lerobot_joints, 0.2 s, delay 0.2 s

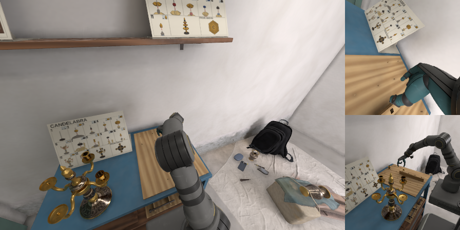R joints -32 28 -50 103 68 47 -82, 542 4 145, -1 1 -100, 88 48 0, 28, tips 13 11 105, 12 67 106, 5 36 62. Torso joints 458. Base. Camera 22 128 706, 76 -29 -59, -36 -93 0
{"j1.pos": -32.5, "j2.pos": 28.4, "j3.pos": -49.9, "j4.pos": 102.8, "j5.pos": 67.9, "j6.pos": 46.8, "j7.pos": -81.7, "grip.pos": 35, "thumb_x.pos": 12.9, "thumb_y.pos": 11.1, "thumb_z.pos": 104.7, "index_x.pos": 12.3, "index_y.pos": 67.1, "index_z.pos": 105.7, "middle_x.pos": 4.7, "middle_y.pos": 36.2, "middle_z.pos": 61.8, "t1.pos": 458.3, "forward.pos": 0.0, "left.pos": 0.0, "turn_left.pos": 0.0}

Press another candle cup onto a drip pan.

{"j1.pos": -17.9, "j2.pos": 40.4, "j3.pos": -47.1, "j4.pos": 98.2, "j5.pos": 80.3, "j6.pos": 46.1, "j7.pos": -88.1, "grip.pos": 35, "thumb_x.pos": 13.0, "thumb_y.pos": 10.7, "thumb_z.pos": 104.7, "index_x.pos": 12.3, "index_y.pos": 67.0, "index_z.pos": 105.7, "middle_x.pos": 4.7, "middle_y.pos": 36.2, "middle_z.pos": 61.9, "t1.pos": 459.0, "forward.pos": 0.1, "left.pos": -0.3, "turn_left.pos": 0.0}
